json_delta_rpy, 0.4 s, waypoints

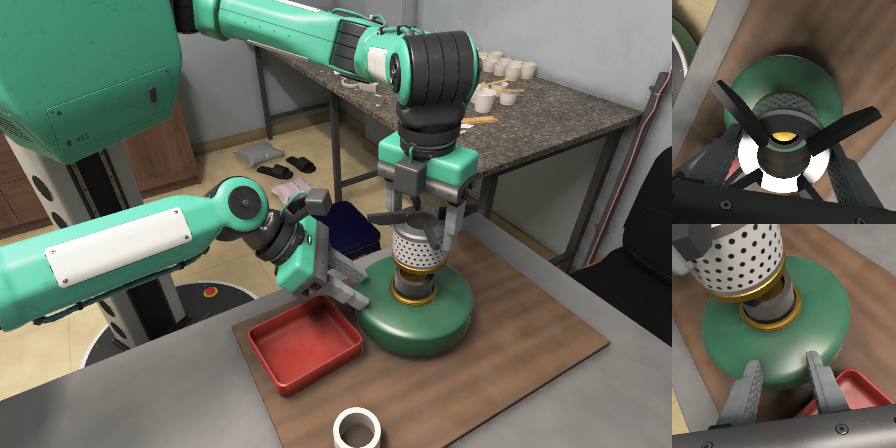R 647 -28 77, 61 40 -68, 54 -84 -1, 40. L 709 35 165, 1 1 -100, 99 -14 1, 74. Base. Camera 874 -399 518, -46 66 -60, 84 54 -4

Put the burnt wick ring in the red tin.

{"right": {"position": {"x": 15.2, "y": 10.8, "z": 43.4}, "rotation": {"roll": -6.0, "pitch": 11.1, "yaw": -5.9}, "grip": 0.78}, "left": {"position": {"x": -16.5, "y": 104.7, "z": 5.6}, "rotation": {"roll": 0.1, "pitch": 0.1, "yaw": 0.1}, "grip": 0.55}, "base": {"forward": 0.1, "left": 0.0, "turn_left": 0.0}}
